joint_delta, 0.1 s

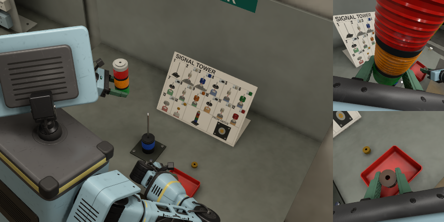R joints 64 41 -93 127 9 -103 109, 397 -207 73, 64 -30 -71, -42 -91 0, 31. L joints 41 38 -19 132 55 -67 9, 465 138 316, 64 -64 -42, -70 -71 1, 56. Torso joints 503. Base. Camera -337 -739 1521, 51 42 -75, 65 -76 3

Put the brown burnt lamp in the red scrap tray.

R499513507457501556485493 L500500501501500500500492 B500500500
